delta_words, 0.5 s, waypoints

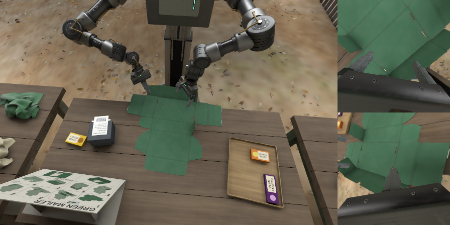R -114 803 661, 41 77 -50, -91 30 -28, 0. L 87 778 596, -22 97 -10, -45 -1 89, 108. Base. Camera 1690, 1 84 54, 100 -1 0

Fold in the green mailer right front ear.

R left 33 down 33 away 81 tipnear 13 cw 6 tipright 15 L left 18 down 88 near 8 cw 1 tipright 2 open 1 B500500500
